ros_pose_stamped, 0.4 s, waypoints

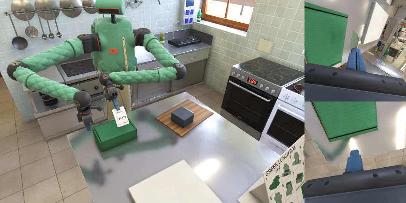R 778 -359 147, 0 0 -100, 99 14 0, 0. L 735 -169 212, 78 12 -62, 61 9 79, 0. Base. Camera 1715 -340 938, -76 31 -57, 37 93 1
right_pose: {position: {x: 0.7783, y: -0.3586, z: 0.1470}, orientation: {x: -0.657, y: -0.754, z: 0.001, w: 0.002}}
right_gripper: {position: 0.0000}
left_pose: {position: {x: 0.7348, y: -0.1688, z: 0.2123}, orientation: {x: 0.588, y: 0.681, z: 0.333, w: 0.283}}
left_gripper: {position: 0.0001}
base: {forward: 0.0000, left: 0.0000, turn_left: 0.000}

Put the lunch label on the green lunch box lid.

right_pose: {position: {x: 0.7782, y: -0.3577, z: 0.1475}, orientation: {x: -0.658, y: -0.753, z: 0.001, w: 0.001}}
left_pose: {position: {x: 0.7306, y: -0.2321, z: 0.1727}, orientation: {x: 0.589, y: 0.679, z: 0.332, w: 0.284}}
left_gripper: {position: 0.0002}
base: {forward: 0.0001, left: -0.0001, turn_left: -0.001}
